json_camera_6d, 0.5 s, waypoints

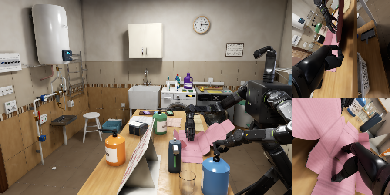R 361 310 1561, -1 98 20, -13 19 -97, 96, tips 16 -13 122, 21 106 124, 4 106 125, -12 107 122, -27 103 103. L 452 362 1217, -26 93 25, 34 33 -88, 0, tips 33 -78 95, 29 -110 122, 5 -40 64, -10 -38 58, -22 -38 54. Base. Camera 1537, -1 -97 -23
{"right": {"position": [0.361, 0.310, 1.561], "rotation": [0.991, 0.032, -0.130, -0.134, 0.195, -0.972], "gripper": 0.096, "thumb": [0.016, -0.013, 0.122], "index": [0.021, 0.106, 0.124], "middle": [0.004, 0.106, 0.125], "ring": [-0.012, 0.107, 0.122], "little": [-0.027, 0.103, 0.103]}, "left": {"position": [0.452, 0.362, 1.217], "rotation": [0.901, 0.147, 0.408, 0.343, 0.333, -0.878], "gripper": 0.000, "thumb": [0.033, -0.078, 0.095], "index": [0.029, -0.110, 0.122], "middle": [0.005, -0.040, 0.064], "ring": [-0.010, -0.038, 0.058], "little": [-0.022, -0.038, 0.054]}, "base": [0.000, 0.000, 0.000]}

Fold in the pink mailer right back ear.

{"right": {"position": [0.365, 0.322, 1.565], "rotation": [0.990, 0.019, -0.141, -0.141, 0.211, -0.967], "gripper": 0.089, "thumb": [0.019, -0.007, 0.124], "index": [0.021, 0.106, 0.124], "middle": [0.004, 0.099, 0.127], "ring": [-0.013, 0.107, 0.122], "little": [-0.028, 0.105, 0.102]}, "left": {"position": [0.450, 0.362, 1.218], "rotation": [0.901, 0.147, 0.408, 0.343, 0.331, -0.879], "gripper": 0.000, "thumb": [0.033, -0.078, 0.095], "index": [0.029, -0.110, 0.122], "middle": [0.005, -0.040, 0.064], "ring": [-0.010, -0.038, 0.058], "little": [-0.022, -0.038, 0.054]}, "base": [0.000, 0.000, 0.000]}
